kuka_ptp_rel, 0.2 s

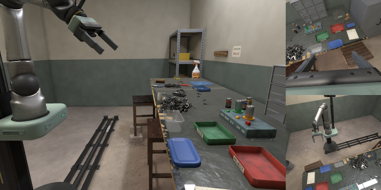R joints 38 -6 6 112 36 35 140, 503 -203 387, 72 -7 -69, -20 -97 -12, 110. Torso joints 456. Base. Camera 631 -764 366, -2 97 -25, 100 1 -1

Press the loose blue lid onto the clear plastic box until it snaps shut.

PTP_REL {A1 -2.22, A2 4.26, A3 2.74, A4 2.06, A5 0.89, A6 -11.22, A7 1.47}
